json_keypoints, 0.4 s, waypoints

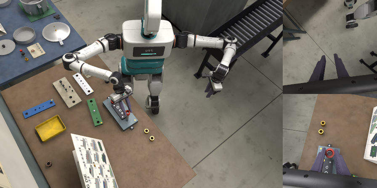R 491 -158 154, 41 25 -88, 52 -85 0, 30. L 401 380 182, 0 0 -100, -100 -1 0, 29. Base. Camera 1131 -227 1453, -51 11 -86, 10 99 7
{"right": {"points": [441.9, -187.5, 259.7, 478.1, -136.5, 154.3, 503.9, -178.9, 154.4]}, "left": {"points": [400.3, 379.8, 301.9, 376.0, 379.7, 181.8, 425.2, 380.0, 182.0]}, "base": [0.0, 0.0, 0.000]}

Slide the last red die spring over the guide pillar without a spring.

{"right": {"points": [442.3, -188.6, 214.0, 481.5, -142.2, 108.6, 501.7, -175.5, 108.7]}, "left": {"points": [400.2, 379.8, 302.0, 375.9, 379.7, 182.0, 425.2, 380.0, 182.1]}}
